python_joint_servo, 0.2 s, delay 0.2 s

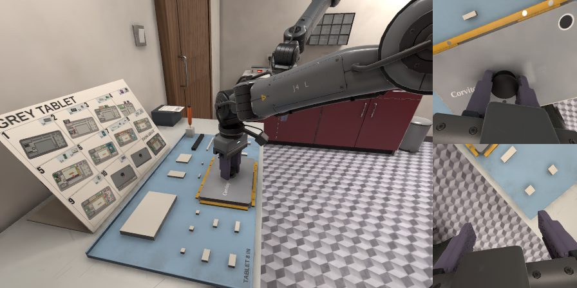R joints -46 49 -29 123 -7 -44 11, 111 -214 138, 17 21 -96, 77 -64 0, 94. L joints -4 7 -49 80 -5 -72 16, 255 12 38, 0 0 -100, -61 -79 0, 36. Torso joints 726. Base. Camera 254 511 395, 7 -88 -47, -100 -8 -1
right.servo_j([-0.799, 0.855, -0.502, 2.139, -0.128, -0.766, 0.196])
right.gripper.move(0.094)
left.servo_j([-0.068, 0.125, -0.847, 1.393, -0.094, -1.250, 0.283])
left.gripper.move(0.036)
torso.move(0.726)
base.move(0.000, 0.000, 0.000)

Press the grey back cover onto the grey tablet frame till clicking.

right.servo_j([-0.799, 0.854, -0.503, 2.138, -0.127, -0.766, 0.196])
left.servo_j([-0.072, 0.128, -0.844, 1.412, -0.096, -1.264, 0.282])
left.gripper.move(0.052)
